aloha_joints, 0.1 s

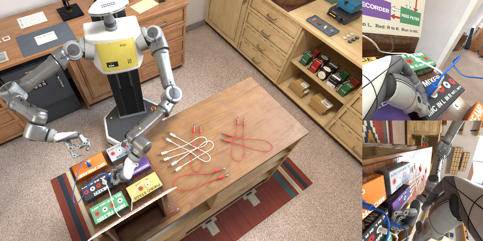R joints 46 71 -30 104 122 -52 -108, 671 -260 189, 75 38 -54, -46 89 0, 12, tips 17 31 122, 18 71 124, 7 47 80, -11 43 71. L joints 66 15 -57 65 64 -33 67, 776 -172 63, -14 -80 -58, -99 15 4, 0, tips 19 -45 120, 20 -56 120, 7 -49 68, -12 -47 60. Torso joints 674. Base. Camera 1316 13 1288, -53 17 -83, 28 96 2
[1.157, 0.263, -0.995, 1.130, 1.123, -0.569, 1.172, 0.00, 0.019, -0.045, 0.120, 0.020, -0.056, 0.120, 0.007, -0.049, 0.068, -0.012, -0.047, 0.060, 0.811, 1.240, -0.519, 1.817, 2.121, -0.912, -1.876, 0.11, 0.017, 0.031, 0.122, 0.018, 0.071, 0.124, 0.007, 0.047, 0.080, -0.011, 0.043, 0.071, 0.674, 0.000, 0.000, 0.000]

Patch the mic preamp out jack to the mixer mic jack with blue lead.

[1.151, 0.241, -1.003, 1.098, 1.132, -0.552, 1.151, 0.00, 0.023, -0.075, 0.103, 0.026, -0.031, 0.102, 0.007, -0.049, 0.068, -0.012, -0.047, 0.060, 0.812, 1.237, -0.519, 1.810, 2.122, -0.916, -1.880, 0.11, 0.017, 0.031, 0.122, 0.018, 0.072, 0.123, 0.007, 0.047, 0.080, -0.011, 0.044, 0.071, 0.673, 0.000, 0.000, 0.000]
